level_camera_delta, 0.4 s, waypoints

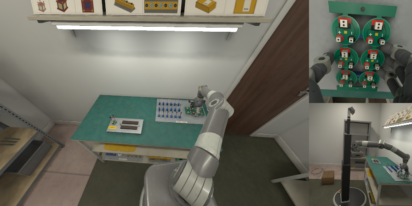R 439 863 730, 0 100 0, 7 0 100, 107, tips 0 -67 176, 30 49 178, 0 63 178, -30 49 178. Base. Head -7 46. Camera 896, 0 72 70, 100 0 0

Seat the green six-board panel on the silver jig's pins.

R500497500500500500481t500521500i500490499m500490501r500490499 B500500500
